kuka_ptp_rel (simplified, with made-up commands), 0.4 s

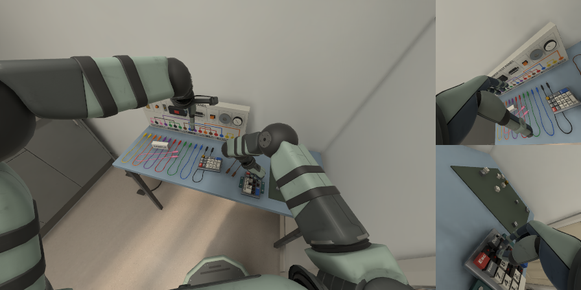R joints 103 -2 24 74 68 -34 88, 484 -247 38, 0 1 -100, -43 -90 0, 5, tips 13 26 105, 13 51 105, 6 37 58, -8 35 51. L joints 147 -1 43 85 44 -24 -3, 571 27 360, 0 0 -100, -100 0 0, 81, tips 13 10 103, 18 -89 104, 3 -89 105, -11 -90 102. Torso joints 772. Base. Camera 135 -11 684, 67 -9 -73, -13 -99 0

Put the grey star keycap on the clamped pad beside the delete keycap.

R: PTP_REL {A1 -0.38, A2 -0.13, A3 -0.15, A4 -0.47, A5 -0.10, A6 -0.04, A7 -0.08}
R: GRIP(3.0)
R: SET_thumb({thumb_x -1.1, thumb_y -6.6, thumb_z 2.1})
R: SET_index({index_x -0.7, index_y 3.9, index_z 1.2})
L: PTP_REL {A1 -0.04, A2 -0.03, A3 -0.02, A4 -0.07, A5 -0.01, A6 -0.03, A7 -0.03}
